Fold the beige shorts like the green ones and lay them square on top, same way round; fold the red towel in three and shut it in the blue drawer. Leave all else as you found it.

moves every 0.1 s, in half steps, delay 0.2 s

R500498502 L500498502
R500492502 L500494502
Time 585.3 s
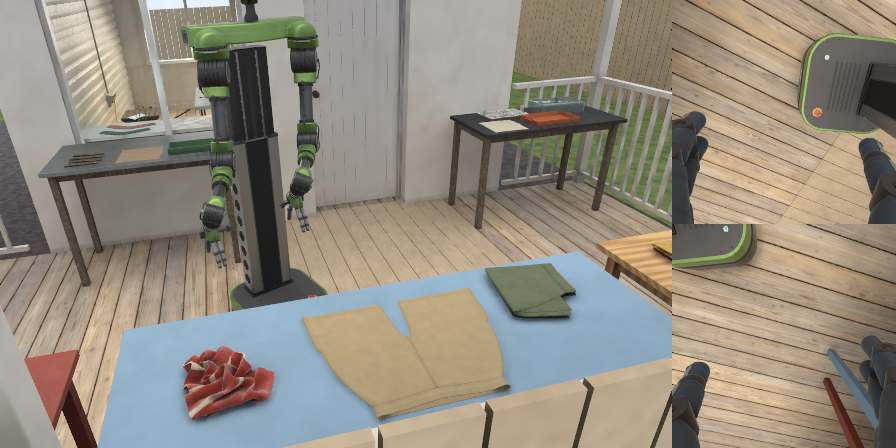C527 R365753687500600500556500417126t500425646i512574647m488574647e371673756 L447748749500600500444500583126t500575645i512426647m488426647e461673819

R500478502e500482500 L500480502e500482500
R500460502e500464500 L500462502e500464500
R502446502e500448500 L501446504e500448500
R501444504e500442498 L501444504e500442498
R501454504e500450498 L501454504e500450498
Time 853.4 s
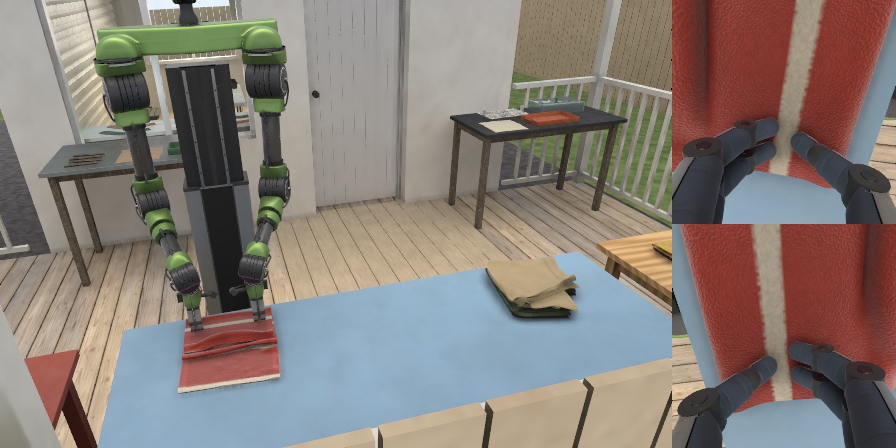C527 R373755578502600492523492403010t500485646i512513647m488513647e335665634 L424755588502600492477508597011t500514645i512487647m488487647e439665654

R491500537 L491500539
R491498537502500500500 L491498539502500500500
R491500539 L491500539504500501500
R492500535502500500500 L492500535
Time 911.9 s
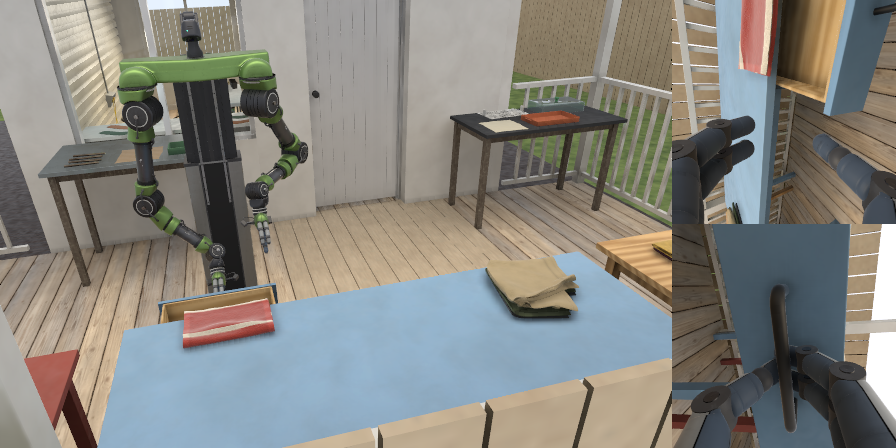C527 R372783654523512403503401488000t500496643i512500645m488501645e299698710 L421735676520553418487585551050t500534646i512467647m488467647e447676790

R493496521502500500500
R493496521
R493496521
R493496521502500500500
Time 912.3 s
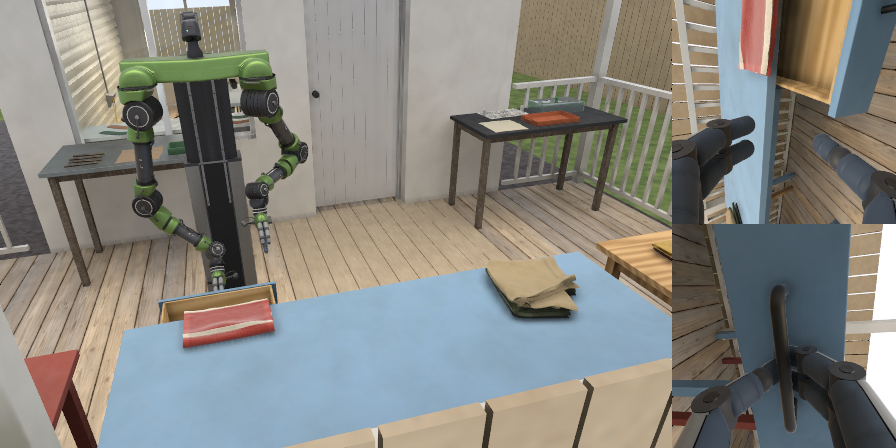C527 R372783657523513403503401487000t500496643i512500645m488501645e298698709 L421735676520553418487585551050t500534646i512467647m488467647e447676790

R493496521
R493496521
R493496523502500500500
R493496523
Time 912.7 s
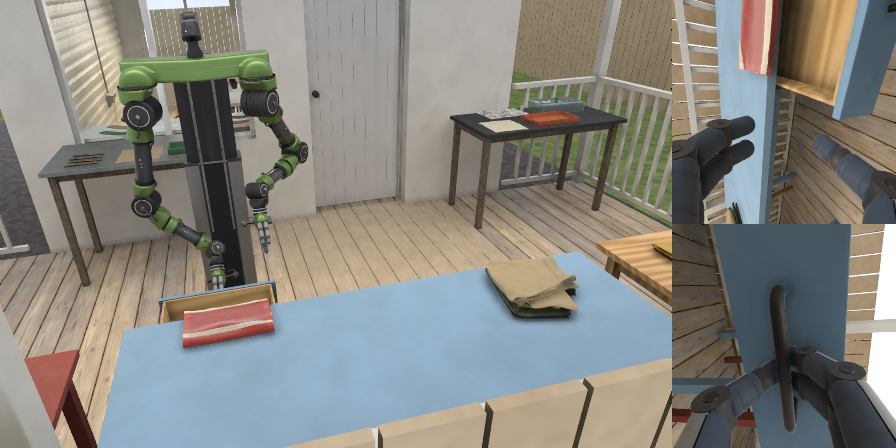C527 R371783659523514404503401486000t500496643i512500645m488500645e298698708 L421735676520553418487585552050t500534646i512467647m488467647e447676790

R493496523
R493496521502500500500
R493496521
R493496521
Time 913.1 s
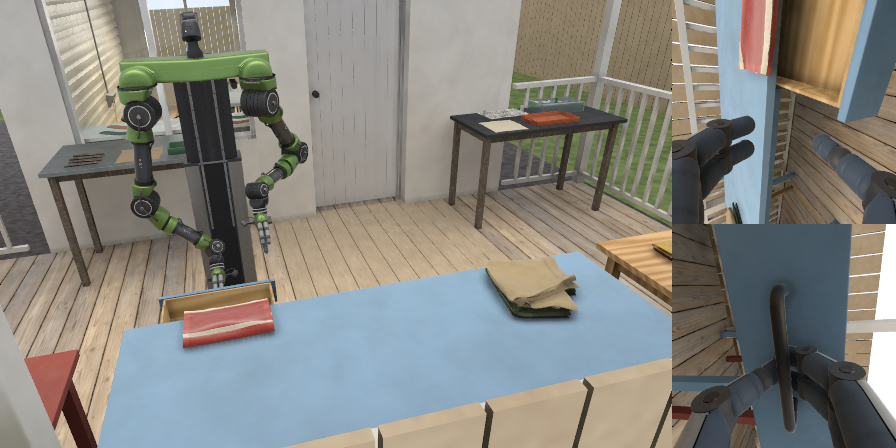C527 R370783662523515404503401486000t500496643i512500645m488500645e297697707 L421735676520553418487585551050t500534646i512467647m488467647e447676790

R493496521502500500500
R493496521
R493496521502500500500
R493496523
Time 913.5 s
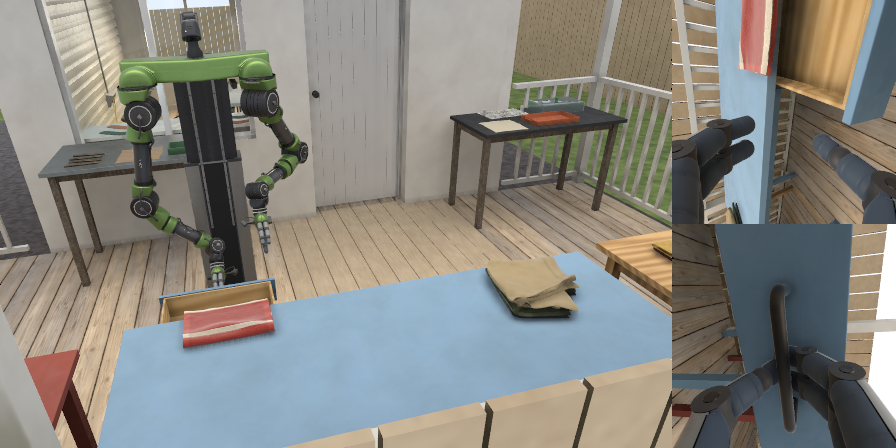C527 R370783664523516404504401485000t500496643i512500645m488500645e297697706 L421735676520553418487585551050t500534646i512467647m488467647e447676790

R493496523502500500500
R493496523
R493496521502500500500
R493496521
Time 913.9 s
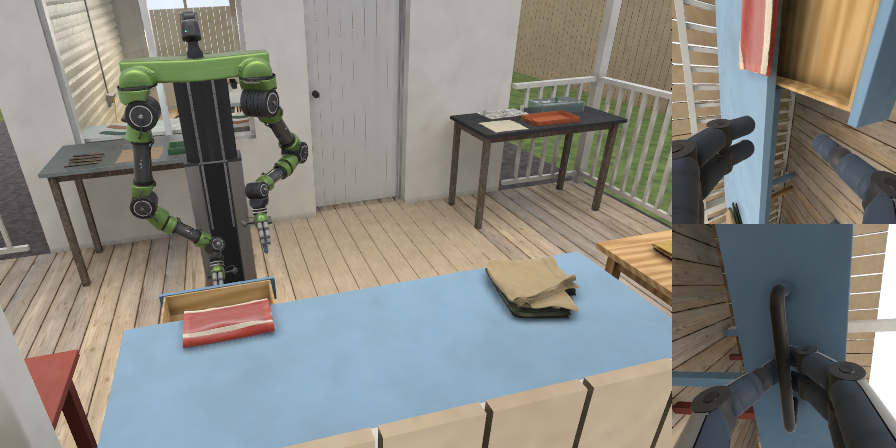C527 R369783667523516404504401484000t500496643i512500645m488500645e296697705 L421735676520553418487585551050t500534646i512467647m488467647e447676790

R493496521502500500500
R493496521
R493496521502500500500
R493496521
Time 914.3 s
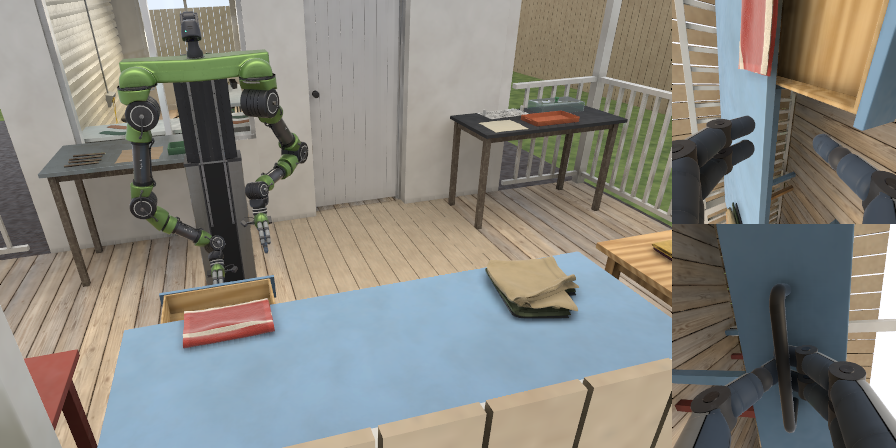C527 R369783669523517404504402483000t500496643i512500645m488500645e296697704 L421735676520553418487585551050t500534646i512467647m488467647e447676790

R493496523502500500500
R493494523
R493494523502500500500
R493494521
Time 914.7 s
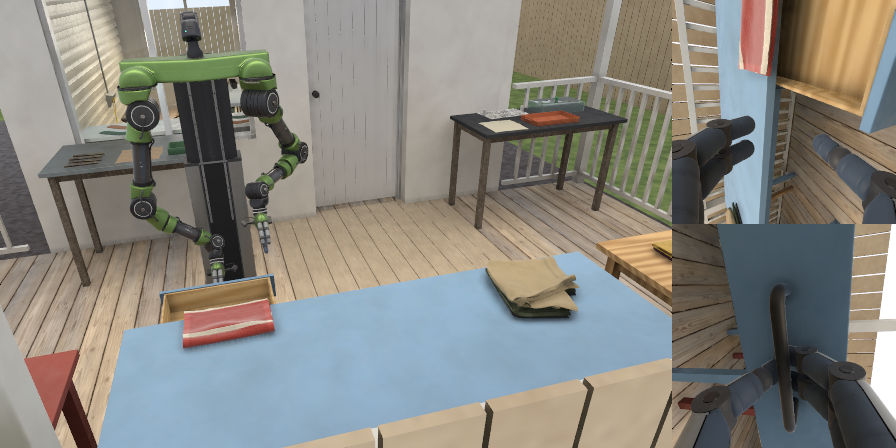C527 R368783671523518404504402482000t500496643i512500645m488500645e296697703 L421735676520553418487585551050t500534646i512467647m488467647e447676790

R493496521502500500500
R493496521
R493496521
R493494521502500500500
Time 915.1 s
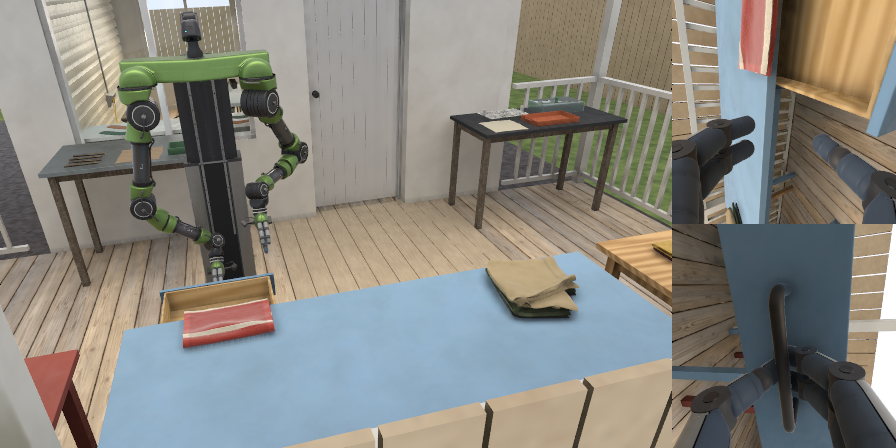C527 R368783674523519404505402482000t500496644i512500645m488500645e296697702 L421735676520553418487585552050t500534646i512467647m488467647e447676790

R493494521
hold
hold
hold
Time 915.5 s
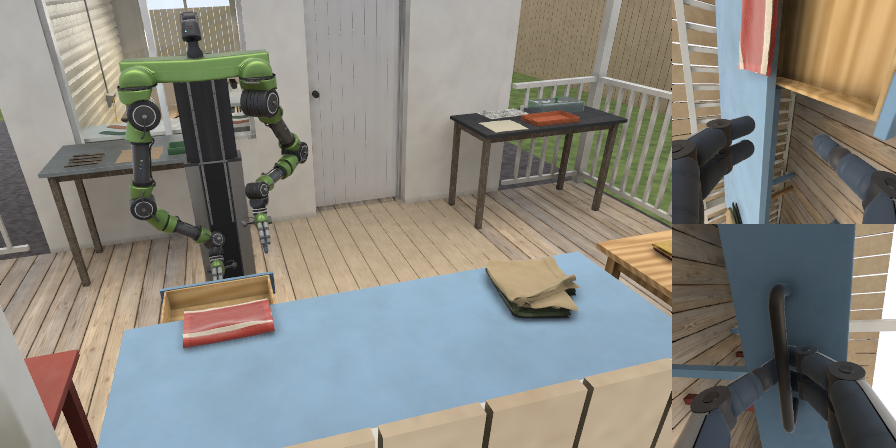C527 R367783676523520405505402481000t500496644i512500645m488500645e296697701 L421735676520553418487585551050t500534646i512467647m488467647e447676790

hold
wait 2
B498500500
B495500500
B491500500
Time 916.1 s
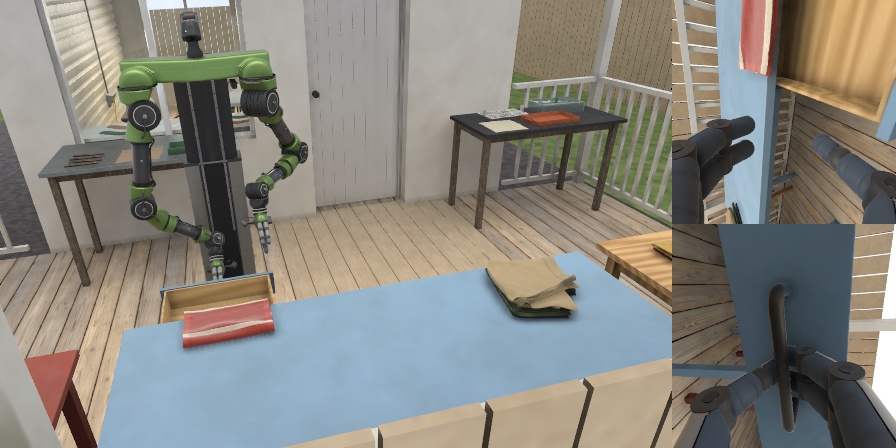C527 R367783677522520405505402481000t500496644i512500645m488500645e296697701 L421735676520553418487585552050t500534646i512467647m488467647e447676790

B489500500
B487500500
B485500500
B484500500
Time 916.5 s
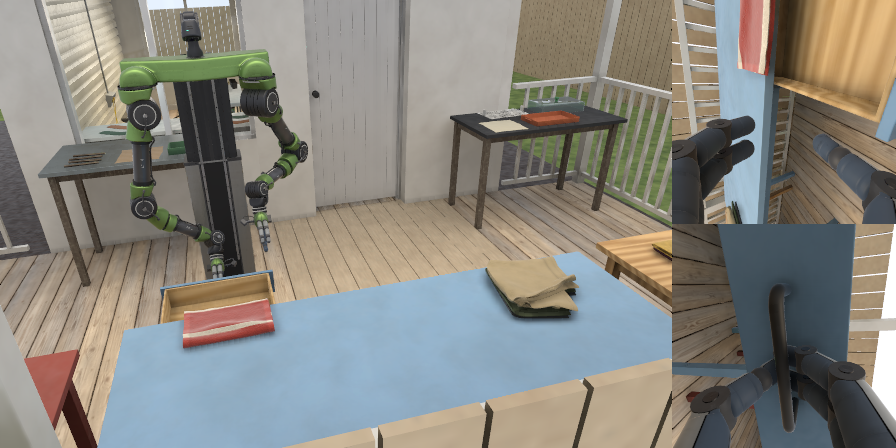C527 R366783680522520405505402481000t500496644i512500645m488500645e296697704 L420735679520553418487585552050t500534646i512467647m488467647e447676793

B484500500
B485500500
B485500500
B486500500
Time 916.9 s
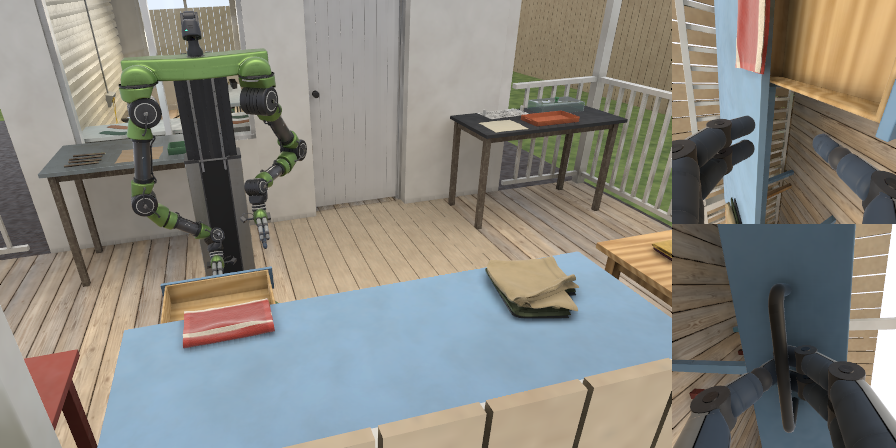C527 R365783686522520405505402481000t500496644i512500645m488500645e294697710 L419735685520553418487585551050t500534646i512467647m488467647e445676799

B488500500
B490500500
B492500499
B495500499
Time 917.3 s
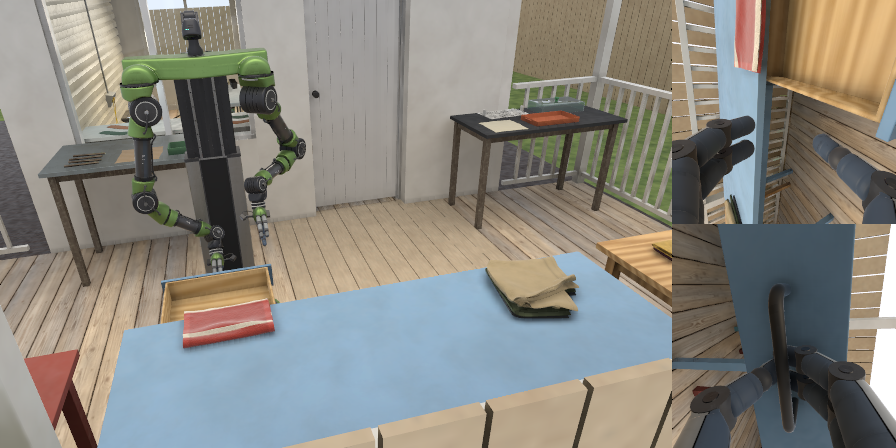C527 R363783692522520405505402481000t500496644i512500645m488500645e293697716 L418735691520553418487585551050t500534646i512467647m488467647e444676805

hold
hold
hold
hold
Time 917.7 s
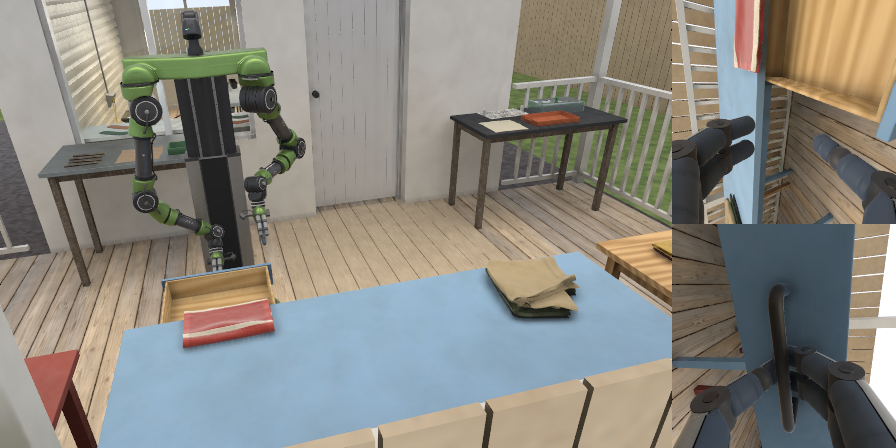C527 R363783694522520405505402481000t500496644i512500645m488500645e293697718 L417735693520553418487585551050t500534646i512467647m488467647e443676807

hold
R500498502
hold
hold
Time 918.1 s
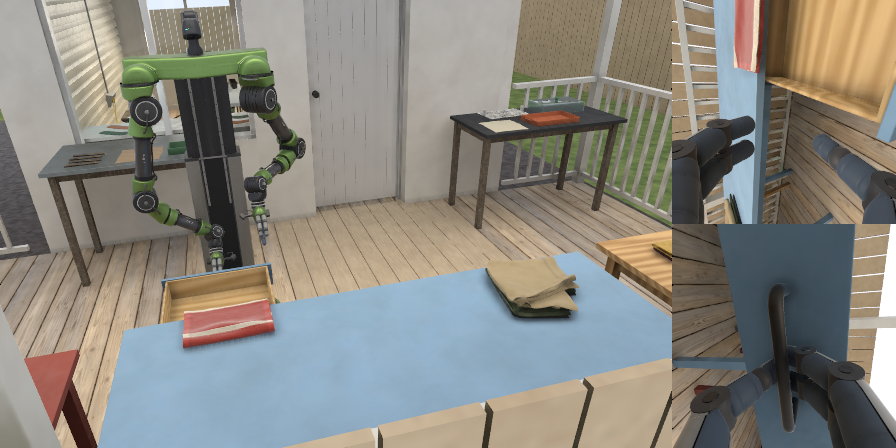C527 R363783694522520405505402481000t500496644i512500645m488500645e293697718 L417735692520553418487585552050t500534646i512467647m488467647e443676807

hold
R500500500
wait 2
R500498502t500520487i500485491m500485491
hold
Rt500507495i500497497m500497497
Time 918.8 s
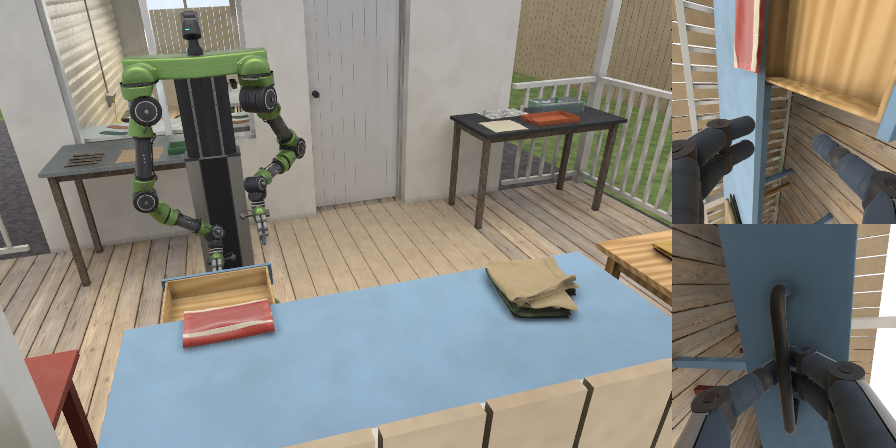C527 R363783693522520405505402481000t500497643i512500645m488500645e293697718 L417735692520553418487585551050t500534646i512467647m488467647e443676807

Rt500495502i500506502m500506502
Rt500486502i500515502m500515502
Rt500478502i500521502m500521502
Rt500478501i500523501m500523501
Rt500487500
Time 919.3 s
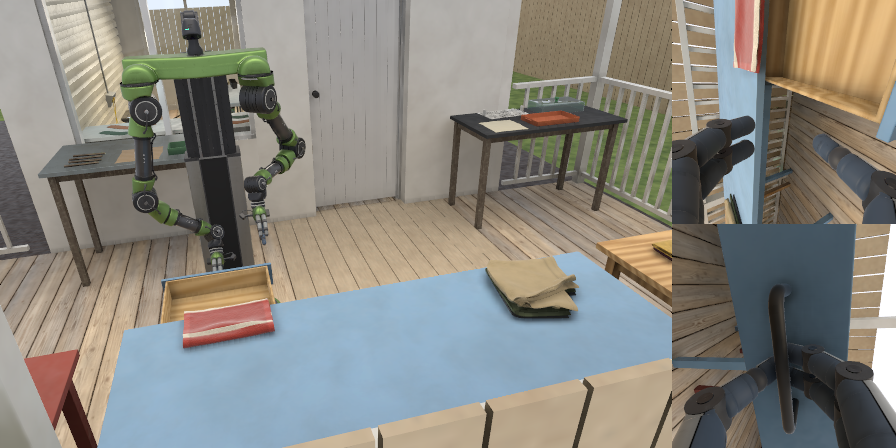C527 R363783693522520405505402481003t500488645i512509646m488509646e293697718 L417735693520553418487585551050t500534646i512467647m488467647e443676807

hold
Rt500499500i500503500m500503500
hold
hold
